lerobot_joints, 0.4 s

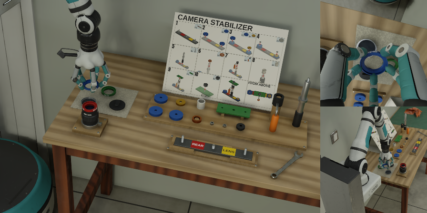R joints -11 41 114 1 25 -49, 523 90 882, 0 0 -100, 52 85 1, 53, tips 0 -34 146, 33 -10 146, 21 28 146, -20 28 146, -33 -10 146. Torso joints 776. Camera 1318 -1266 2001, -28 74 -61, 92 40 5
{"j1.pos": -10.8, "j2.pos": 41.0, "j3.pos": 113.9, "j4.pos": 0.7, "j5.pos": 24.8, "j6.pos": -48.5, "grip.pos": 34, "thumb_x.pos": 0.0, "thumb_y.pos": -34.2, "thumb_z.pos": 146.4, "index_x.pos": 33.0, "index_y.pos": -10.4, "index_z.pos": 146.0, "middle_x.pos": 20.6, "middle_y.pos": 28.3, "middle_z.pos": 146.5, "ring_x.pos": -20.2, "ring_y.pos": 28.4, "ring_z.pos": 146.0, "little_x.pos": -32.6, "little_y.pos": -10.4, "little_z.pos": 146.1, "t1.pos": 776.0}

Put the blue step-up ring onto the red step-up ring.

{"j1.pos": -3.5, "j2.pos": 38.7, "j3.pos": 110.3, "j4.pos": -0.6, "j5.pos": 30.5, "j6.pos": -96.9, "grip.pos": 24, "thumb_x.pos": 0.0, "thumb_y.pos": -25.4, "thumb_z.pos": 143.2, "index_x.pos": 22.7, "index_y.pos": -7.1, "index_z.pos": 142.0, "middle_x.pos": 13.1, "middle_y.pos": 17.4, "middle_z.pos": 141.9, "ring_x.pos": -13.8, "ring_y.pos": 19.2, "ring_z.pos": 142.1, "little_x.pos": -19.9, "little_y.pos": -7.0, "little_z.pos": 141.2, "t1.pos": 776.0}
